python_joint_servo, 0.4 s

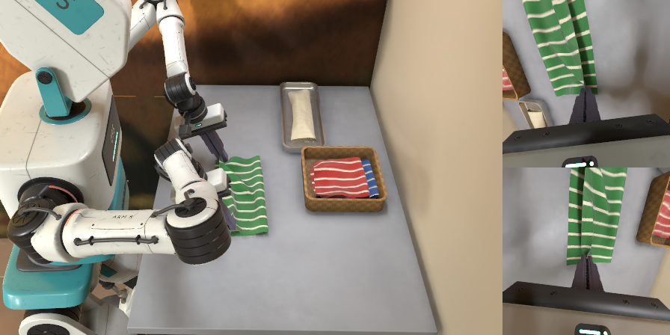R joints 110 23 -108 132 -108 78 27, 385 -58 28, 43 2 -90, 90 -10 42, 3. L joints 120 48 -121 140 -105 71 -3, 383 187 25, 36 3 -93, -93 10 -36, 2. Torso joints 301. Base. Camera 357 -829 938, 8 72 -68, 99 -10 0
right.servo_j([1.913, 0.401, -1.878, 2.298, -1.880, 1.356, 0.468])
right.gripper.move(0.003)
left.servo_j([2.097, 0.835, -2.119, 2.439, -1.841, 1.245, -0.050])
left.gripper.move(0.002)
torso.move(0.301)
base.move(0.000, 0.000, 0.000)

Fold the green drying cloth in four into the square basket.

right.servo_j([1.914, 0.397, -1.874, 2.298, -1.864, 1.362, 0.466])
right.gripper.move(0.019)
left.servo_j([2.097, 0.831, -2.113, 2.433, -1.817, 1.250, -0.051])
left.gripper.move(0.018)
